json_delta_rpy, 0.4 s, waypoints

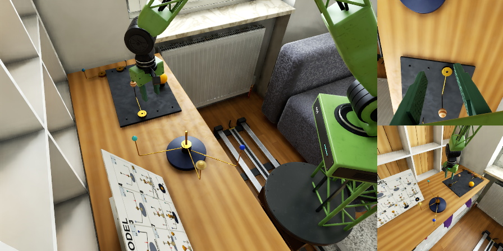R 835 83 181, -1 0 -100, 58 82 -1, 46. Base. Camera 573 723 786, 12 -65 -75, -98 -19 1

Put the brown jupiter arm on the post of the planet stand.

{"arm": {"position": {"x": 63.9, "y": -43.4, "z": -44.5}, "rotation": {"roll": 0.0, "pitch": -0.1, "yaw": -5.8}}, "base": {"forward": -0.1, "left": 0.1, "turn_left": 0.0}}
